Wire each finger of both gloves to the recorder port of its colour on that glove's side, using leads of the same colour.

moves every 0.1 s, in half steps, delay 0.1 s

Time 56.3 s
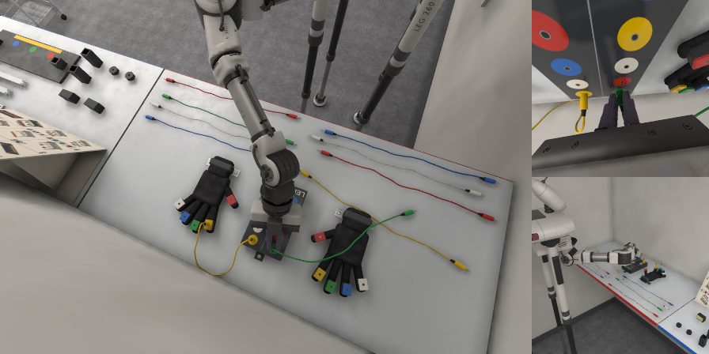C573 R492659248492574433599500489011e467594370

hold
hold
R500500500
R500498502502500500500
R501480512504504498500
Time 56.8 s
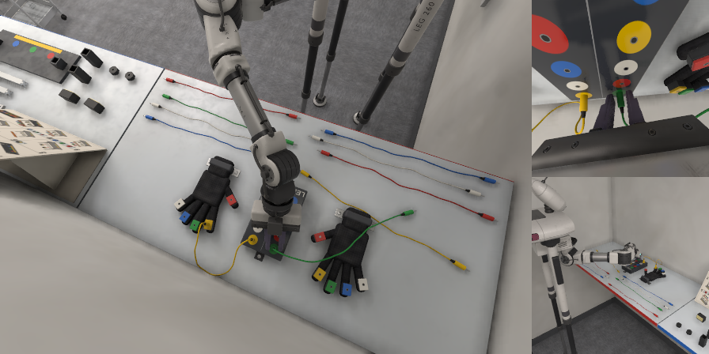C573 R493659248492574433599500489021e467594369

R504458526508508498500
R511436543514514497500
R521426551520520497500e508426502
R537438544526524496500e517426481
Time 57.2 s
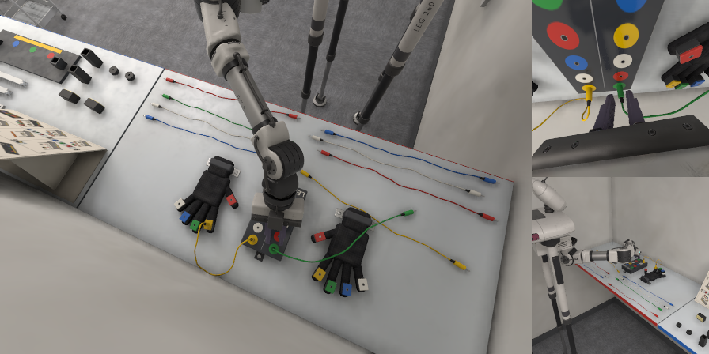C573 R494652253490578438599500484021e467588371

R554460531528524494500e527440458
R567484518531524490500
R571494512531526490500
R572498508529526490500
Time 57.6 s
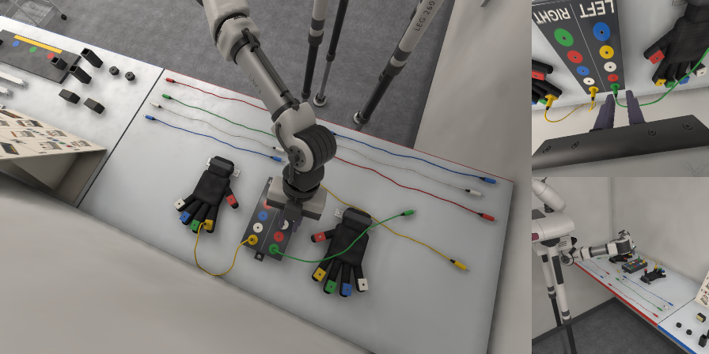C573 R504643261485589456595500468021e472576365

R574498509527526488500
R574498509527526486500e538496438
R574500509527524484500e540498440
R572500508527524484500
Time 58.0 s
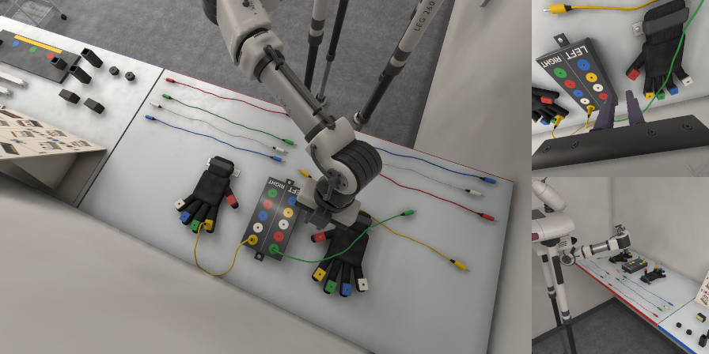C573 R518643263487597477587500451021e479575352

R572500506525524484500
R574498507523526481500
R574498507523526481500
R574500509521526479500e530516462
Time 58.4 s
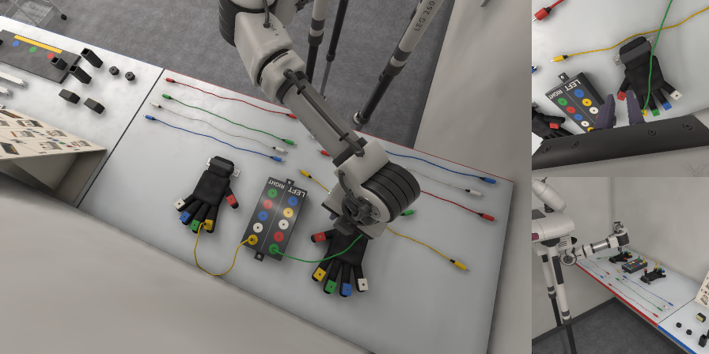C573 R533643264497600497578500437021e486577341

R574500509521524479500e526518470
R572500508519524477500e522522473
R572498506519524477500e522526473
R572500506518526475500e515530479
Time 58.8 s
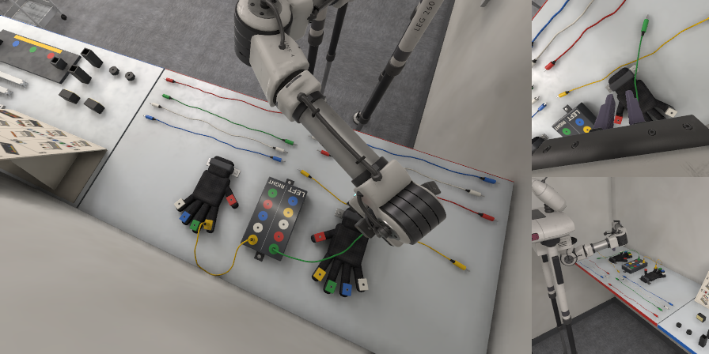C573 R548642266512599511566501424021e492580335

R574500507518526475500e513530483
R570504506516524475500e507532490
R564508506514524475500
R554518505512524473500
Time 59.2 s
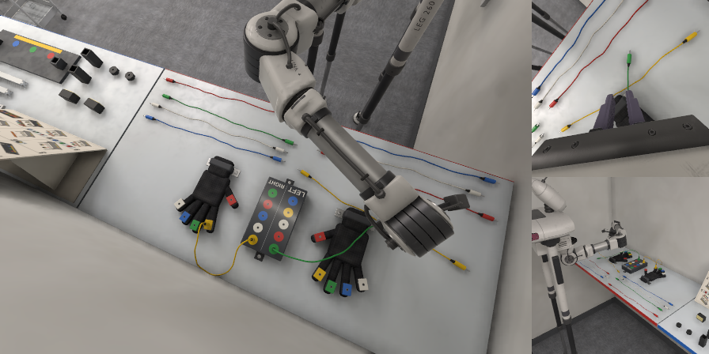C573 R563642267532593520551501414021e495586331

R542530505512522473500
R528548504510520475500
R516560501509520479500
R506556500507516482500e487554515
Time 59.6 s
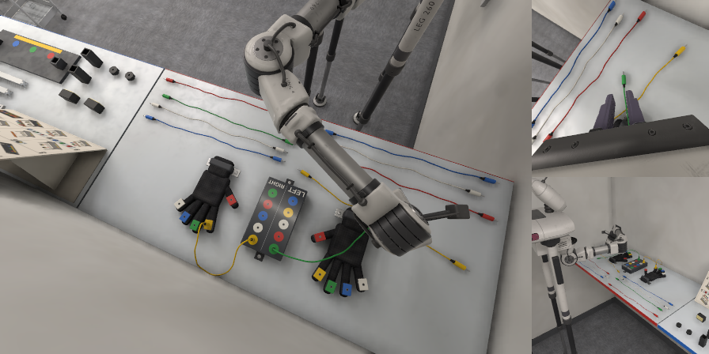C573 R572648268551583521537500407021e493597332

R500544500505512486500e487538517
R500526500500508492500
R500514500500504496500
hold
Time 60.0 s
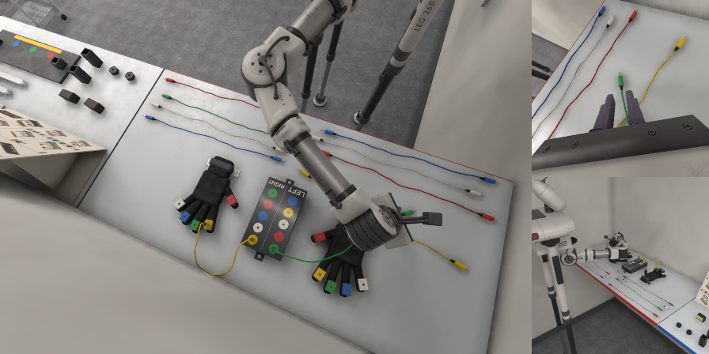C573 R572657268561577519529500404021e491606335

hold
hold
R518508505500502500500
R535518510500504500500
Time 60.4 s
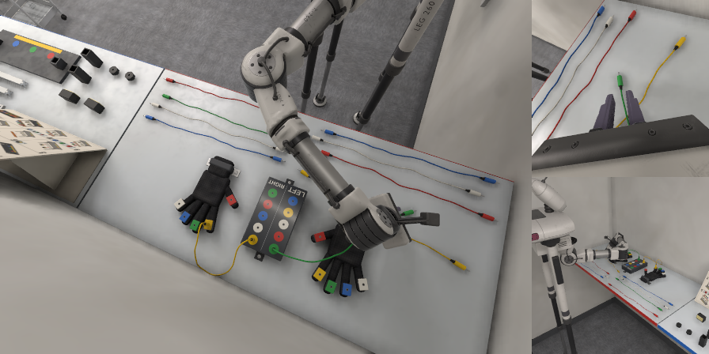C573 R572658268562577518528500404021e491606335

R545526513500504500500
R543528511500504500500
R535530510
R526530508500502500500e508510495
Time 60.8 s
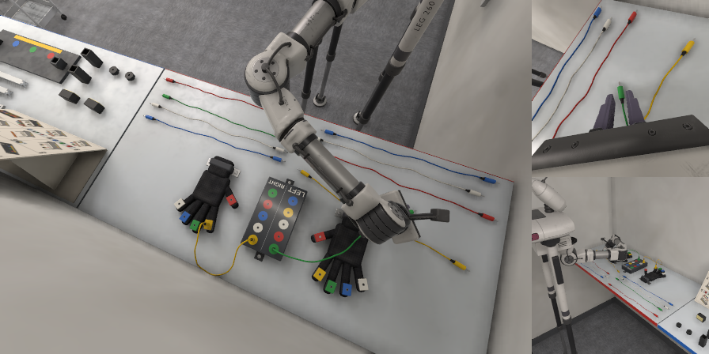C573 R581663270562577517525501403021e492609334

R514530505e504506498
R510526503
R504516500
hold
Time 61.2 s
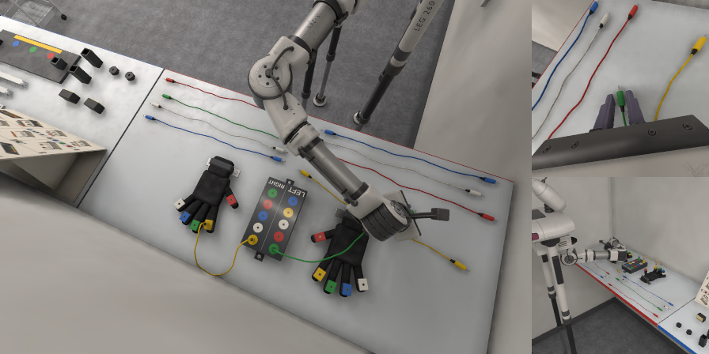C573 R584669271562577516525501403021e494611333

R500500500
R500500502500500500479
hold
R500500500
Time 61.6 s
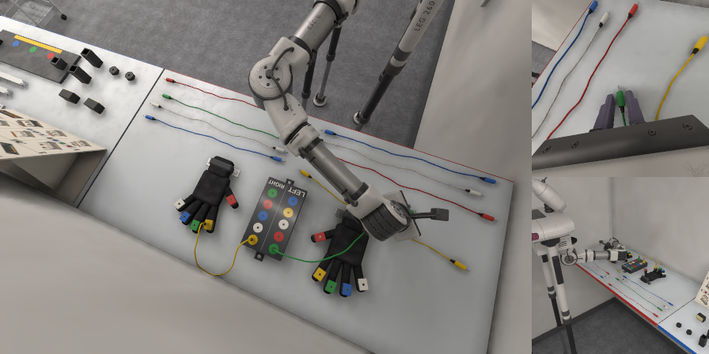C573 R584669271562577516525501403021e494611333

hold
hold
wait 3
R498474500498496508500
R496446498495490516500
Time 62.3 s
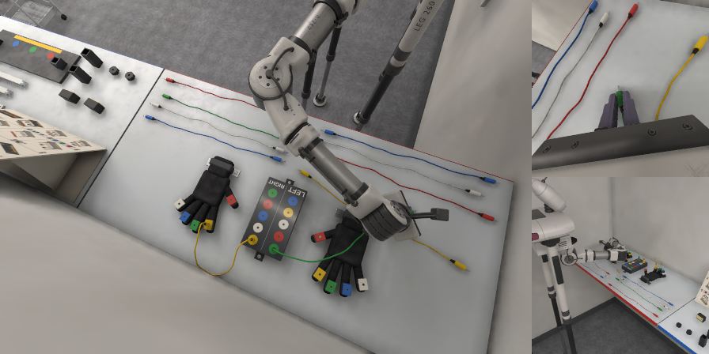C573 R584669271562577516525501403011e494611333

R489418491493486524500
R477406483490482527500
R456402469490480529500e523402481
R440410460490478527500
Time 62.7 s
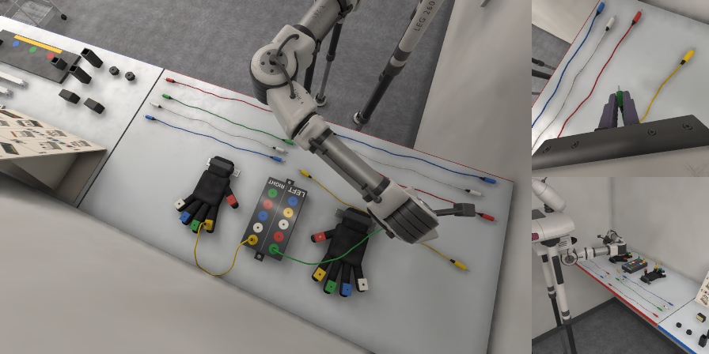C573 R582655270549586517533500406011e496598329

R427424449490480525500
R419434445489480521500
R413440441489480519500e523454491
R411442440489480519500e525456491
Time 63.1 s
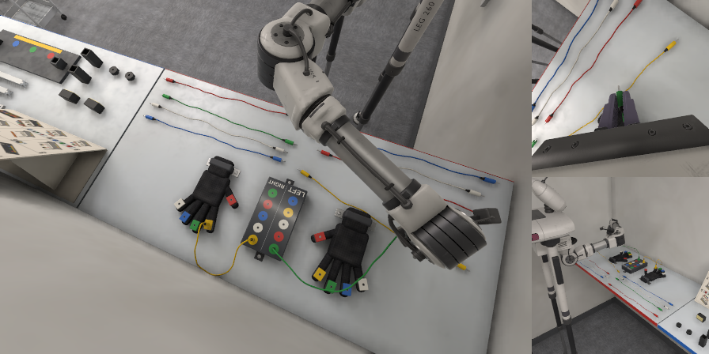C573 R568638261531594516546500411011e501584327

R411442440489480519500e529460490
R411442440489480519500e531466490
R411442440487480519500e533468488
R413444441485480519500e533470488
